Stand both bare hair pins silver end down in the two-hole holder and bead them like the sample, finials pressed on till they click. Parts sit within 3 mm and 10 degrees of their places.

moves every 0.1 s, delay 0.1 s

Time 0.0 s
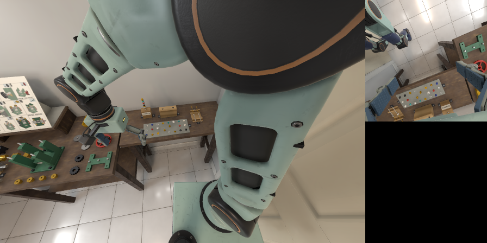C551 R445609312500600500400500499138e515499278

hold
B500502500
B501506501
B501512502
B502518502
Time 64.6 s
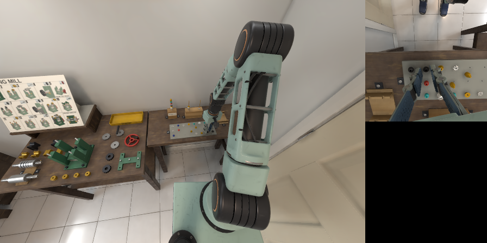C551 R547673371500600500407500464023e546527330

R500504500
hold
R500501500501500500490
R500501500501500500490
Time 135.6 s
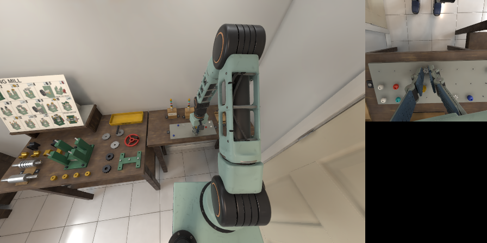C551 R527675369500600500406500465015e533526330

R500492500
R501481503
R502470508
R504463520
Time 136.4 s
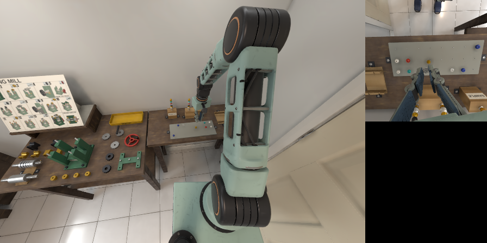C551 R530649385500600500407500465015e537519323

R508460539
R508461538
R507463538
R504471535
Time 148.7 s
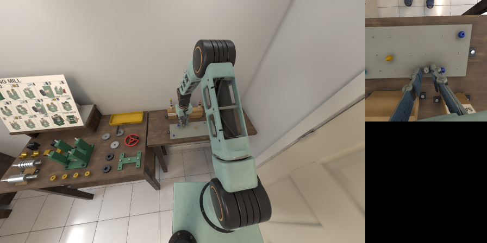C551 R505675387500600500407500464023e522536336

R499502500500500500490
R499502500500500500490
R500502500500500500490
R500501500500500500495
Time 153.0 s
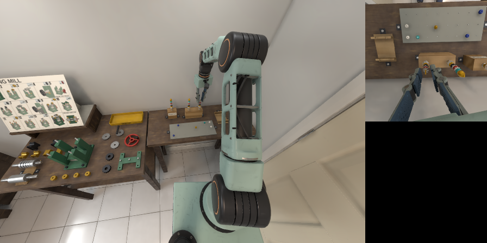C551 R534639413500600500407500464025e539531334

hold
hold
hold
hold
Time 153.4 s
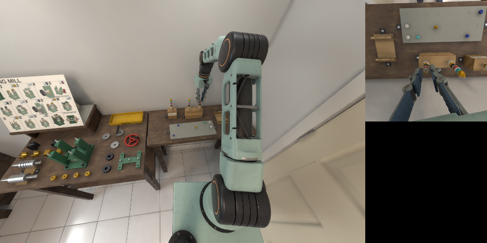C551 R534639413500600500407500464023e539531334

hold
R502500495
R505501487
R511505475
R515513466
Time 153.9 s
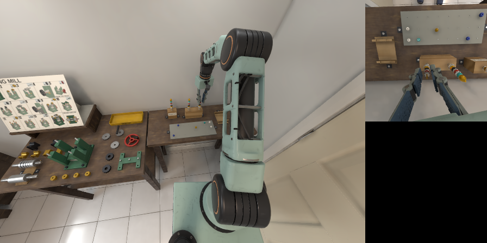C551 R536640407500600500407500464023e540527331

R515530468
R513545476
R511547483
R510539486
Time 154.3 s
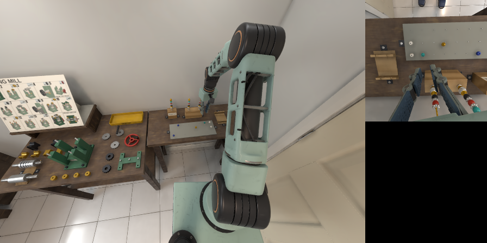C552 R542656396500600500407500464023e544528331

R507528489
R505520492
R503512496
R501505498
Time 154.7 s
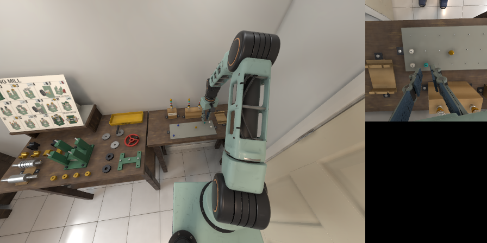C551 R545666392500600500407500464023e545531333

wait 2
R500500500
hold
R500501500500500500497
R500506500
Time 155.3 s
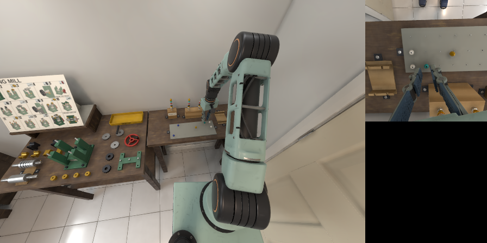C551 R545666392500600500407500464023e545531334

R500511500
R499515499
R499516499501500500500
R500514500
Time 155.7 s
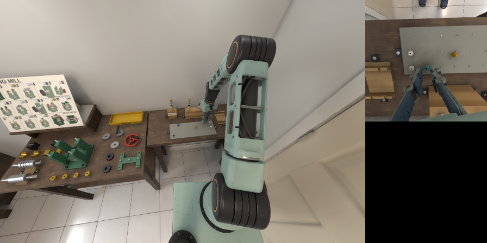C551 R544671392500600500407500464020e545535336

R500509500
R500504500
R500502500
hold
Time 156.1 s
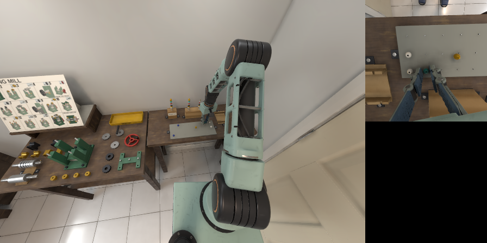C551 R544675392500600501407500464020e545536337

R500501500500500500489
hold
hold
hold
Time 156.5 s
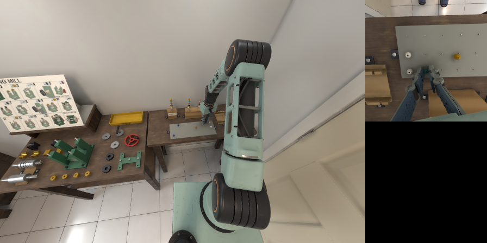C551 R544675392500600501407500464013e545536337

hold
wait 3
R500497500
R500491500
R499480501
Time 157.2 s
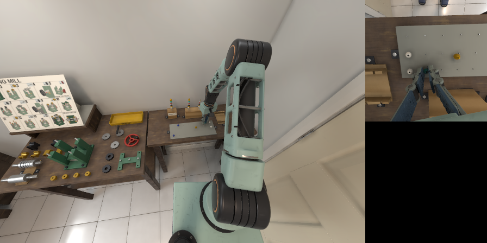C551 R544673392500600501407500464012e545535336

R497469504
R493458510
R489450515
R487447517499500500500
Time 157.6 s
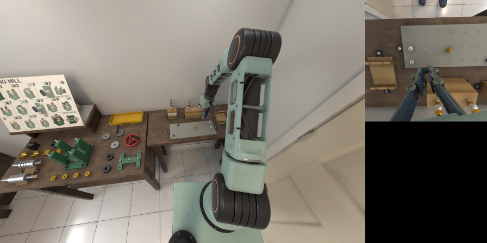C551 R541656396500600501407500464012e543527330

R487448518
R487449519
R488452519
R490462522
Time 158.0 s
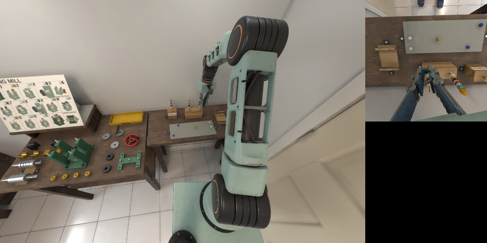C551 R536633404500600501407500464012e540522326

R493476524
R495488522
R497495517
R499499510
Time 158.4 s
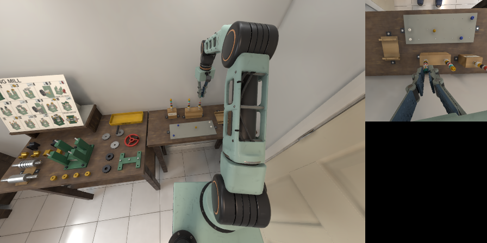C551 R534626413500600500407500464012e539527330

R500500504
R500500501
hold
hold
R500503499
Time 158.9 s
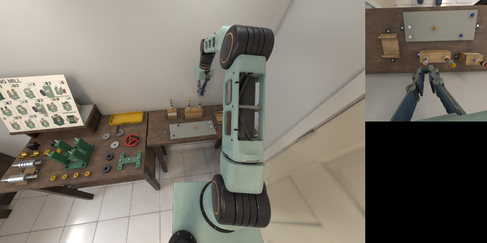C551 R534626414500600500407500464012e539527331

R501507499
R501512498
R501515498
R501514499
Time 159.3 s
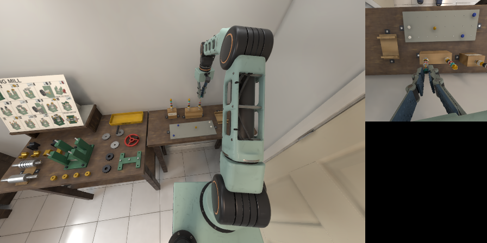C551 R534631413500600500407500464012e539528332

R500511499
R500512500
R500514500
R500511500
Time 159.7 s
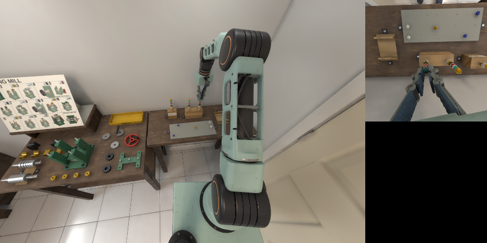C551 R534636413500600500407500464012e539530333

R500505500500500500510
R500502500500500500508
hold
hold
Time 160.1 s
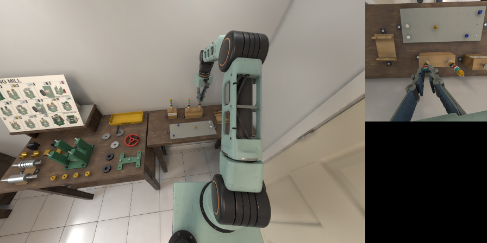C551 R534638413500600500407500464014e539531334

hold
hold
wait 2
R502500495
R504500488500500500504
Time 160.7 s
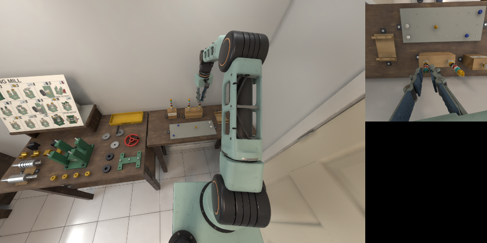C551 R534638413500600500407500464020e539530333

R507501475
R508506466
R500520464
R490534466
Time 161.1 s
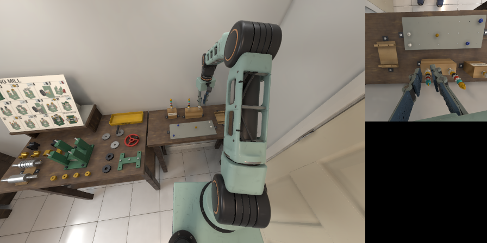C551 R537640402500600501407500464025e540523327

R485541468
R486540471
R488535474
R489530478
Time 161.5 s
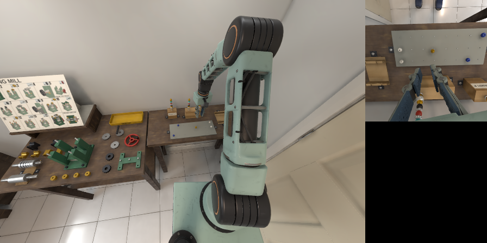C551 R531657388500600500407500464025e537524328

R492522483
R494515488
R496508494
R498504498
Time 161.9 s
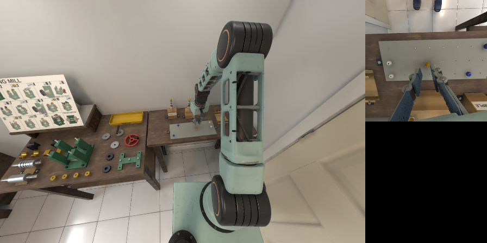C551 R528666381500600500407500465025e535526329

R500501499
hold
hold
R500500500
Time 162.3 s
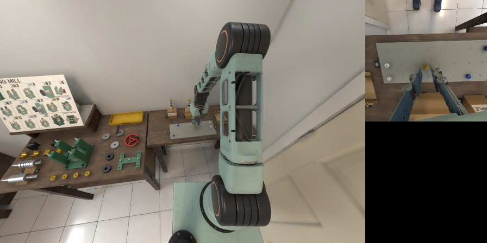C551 R527666381500600500407500464025e535526330

R500501500500500500496
R500505500
R500509500
R500512500
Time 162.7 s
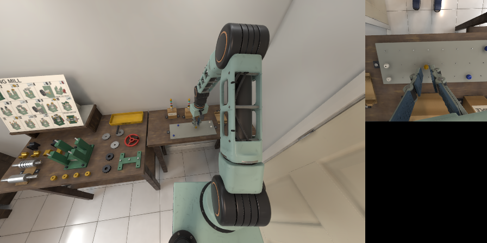C551 R527668381500600500407500464021e535527331

R500513500
R500511500
R500507500
R500504500
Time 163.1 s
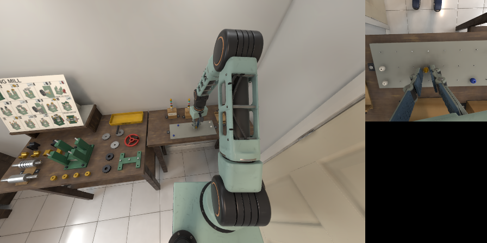C551 R527673381500600500407500464020e535530333

hold
hold
R500500500500500500479
hold
hold
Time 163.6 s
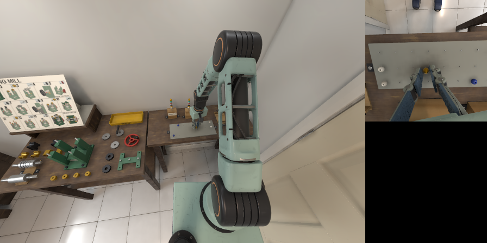C551 R527673381500600500407500464018e534530333

hold
hold
hold
hold
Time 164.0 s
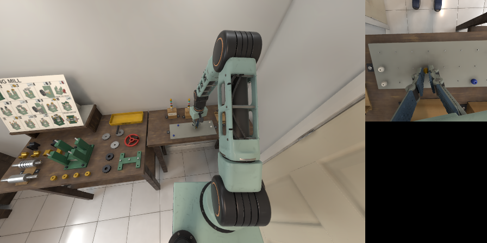C551 R527673381500600500407500464012e534530333

hold
R500496500
R500490501
R501478504
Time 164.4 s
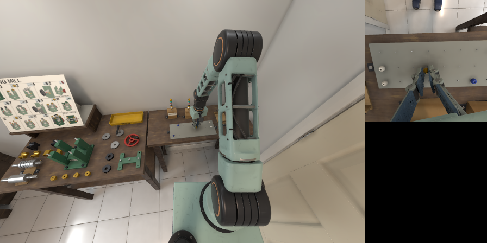C551 R527671381500600500407500464012e535529332

R503466508
R506457518
R508451527
R509450531
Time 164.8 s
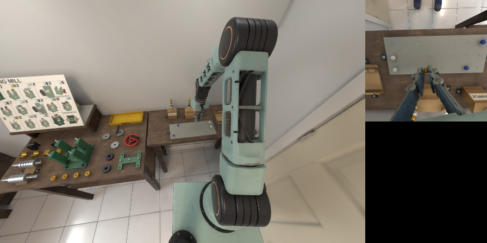C551 R530654388500600500407500464012e537522326

R510450532
R509451532
R508453532
R505463531
